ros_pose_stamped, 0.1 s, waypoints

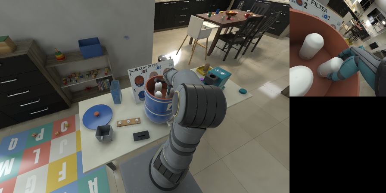R 412 -246 259, -1 1 -100, 56 -83 -2, 52, tips 13 7 105, 17 71 106, 3 72 106. Base. Head -25 48. Camera 10 125 779, 61 -28 -74, -42 -91 0
pose: {position: {x: 0.4120, y: -0.2462, z: 0.2588}, orientation: {x: -0.956, y: -0.293, z: 0.004, w: 0.007}}
gripper: {position: 0.0517}
thumb: {thumb_x: 0.0130, thumb_y: 0.0071, thumb_z: 0.1045}
index: {index_x: 0.0174, index_y: 0.0713, index_z: 0.1055}
middle: {middle_x: 0.0031, middle_y: 0.0715, middle_z: 0.1056}
base: {forward: 0.0000, left: 0.0000, turn_left: 0.000}
head: {pan: -0.436, tilt: 0.838}

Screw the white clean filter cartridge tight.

pose: {position: {x: 0.4134, y: -0.2486, z: 0.2603}, orientation: {x: -0.830, y: -0.558, z: 0.002, w: 0.001}}
gripper: {position: 0.0526}
thumb: {thumb_x: 0.0131, thumb_y: 0.0072, thumb_z: 0.1045}
index: {index_x: 0.0174, index_y: 0.0711, index_z: 0.1055}
middle: {middle_x: 0.0031, middle_y: 0.0714, middle_z: 0.1056}
base: {forward: 0.0005, left: -0.0002, turn_left: 0.000}
head: {pan: -0.432, tilt: 0.836}
